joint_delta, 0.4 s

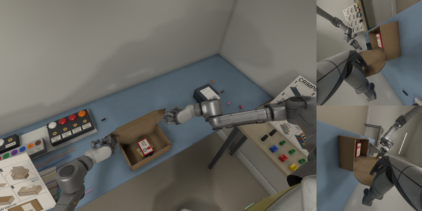R joints 30 58 -65 109 15 -2 -32, 621 -151 159, 85 25 -47, -27 96 3, 29, tips 14 19 124, 17 81 124, 6 47 80, -11 44 71. L joints 27 56 -57 92 -24 19 0, 648 185 162, 86 -32 -40, 35 94 0, 30, tips 14 -19 122, 17 -82 124, 6 -47 81, -11 -43 71. Torso joints 893. Base. Camera 194 191 927, 52 -33 -79, -53 -85 2

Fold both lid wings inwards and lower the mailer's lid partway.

R536493471442498575473501t500500498i500502500m500500500r500500501 L499501501502500499500500t500500500m500500500r500500499 B500500500
